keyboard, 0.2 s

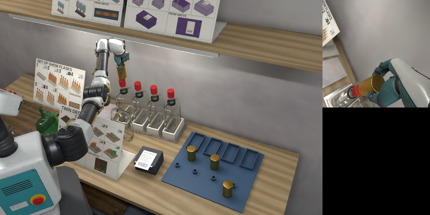R -297 942 1466, 0 100 0, -8 0 100, 37, tips 15 20 124, 24 72 125, 5 73 125, -10 42 56, -22 41 51. Base. Camera 1328, -5 65 76, 100 8 0

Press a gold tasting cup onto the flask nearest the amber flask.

> a3 f6 s4 x15
